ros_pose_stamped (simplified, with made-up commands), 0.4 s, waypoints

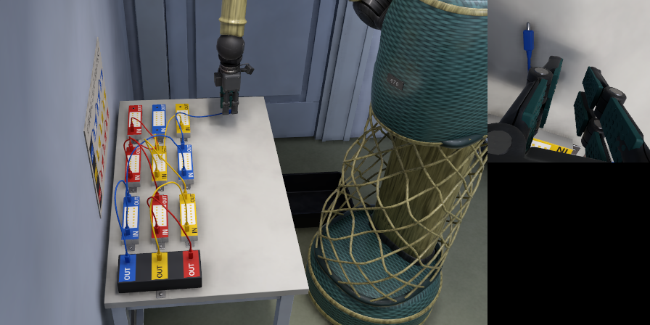R 491 -412 78, -1 0 -100, 40 92 0, 26. Camera 1385 810 1219, -46 -58 -68, -81 59 4
pose: {position: {x: 0.4908, y: -0.4120, z: 0.0779}, orientation: {x: -0.202, y: -0.979, z: 0.000, w: 0.003}}
gripper: {position: 0.0260}

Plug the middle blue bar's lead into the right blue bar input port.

pose: {position: {x: 0.4776, y: -0.4302, z: 0.0815}, orientation: {x: -0.151, y: -0.966, z: -0.033, w: 0.209}}
